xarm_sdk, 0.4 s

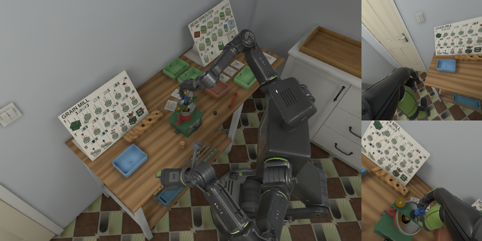R 485 -161 233, 2 -1 -100, 89 -46 2, 15, tips 15 32 124, 23 62 125, 6 63 125, -10 43 56, -22 42 51. L 445 315 319, 4 -26 -96, -99 -17 1, 23, tips 16 -21 107, 17 -73 107, 7 -43 74, -10 -40 66, -21 -39 60. Base. Camera 313 724 1287, 13 -57 -81, -98 -21 -1
right.set_servo_cartesian([485.1, -161.4, 232.9, 178.9, -0.2, 62.8])
right.set_gripper_position(137)
right.move_thumb(14.5, 32.3, 124.0)
right.move_index(23.4, 62.4, 125.1)
right.move_middle(6.0, 63.0, 124.8)
right.move_ring(-10.0, 43.2, 56.0)
right.move_little(-21.8, 41.5, 50.9)
left.set_servo_cartesian([444.7, 314.7, 318.7, 179.6, -15.3, -80.3])
left.set_gripper_position(201)
left.move_thumb(16.3, -20.6, 106.7)
left.move_index(16.9, -73.3, 107.2)
left.move_middle(6.7, -43.3, 73.7)
left.move_ring(-9.9, -39.9, 65.8)
left.move_little(-21.4, -39.2, 59.7)
base.move(0.0, 0.0, 0.0)

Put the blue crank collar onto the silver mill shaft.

right.set_servo_cartesian([484.7, -161.2, 217.9, 178.9, -0.2, 62.8])
right.set_gripper_position(8)
right.move_thumb(15.9, 50.4, 118.0)
right.move_index(21.9, 52.7, 122.1)
right.move_middle(5.5, 54.9, 121.9)
right.move_ring(-10.2, 42.7, 55.6)
right.move_little(-21.3, 41.3, 51.0)
left.set_servo_cartesian([444.6, 314.8, 318.7, 179.6, -15.3, -80.3])
left.set_gripper_position(202)
left.move_thumb(16.4, -19.6, 107.1)
left.move_index(16.9, -73.2, 107.1)
left.move_middle(6.7, -43.3, 73.8)
left.move_ring(-9.9, -40.0, 65.7)
left.move_little(-21.2, -39.3, 59.3)
base.move(0.0, -0.2, 0.0)
